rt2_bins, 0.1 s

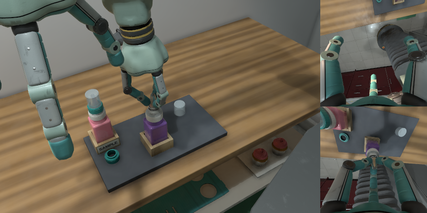R 508 -58 163, -7 -6 -100, -65 -76 9, 11, tips 0 -12 146, 12 7 146, -12 7 146. L 415 166 377, 0 0 -100, 0 -100 0, 142, tips 0 82 147, 71 -41 147, -71 -41 147. Base. Camera 165 262 562, 53 -52 -67, -74 -67 -5

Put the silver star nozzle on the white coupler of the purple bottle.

0 128 128 126 128 128 128 255 128 128 128 128 128 128 128 128 128 128 128 128 128 128 128 0 128 128 128 128 128 128 128 128 128 128 128 128
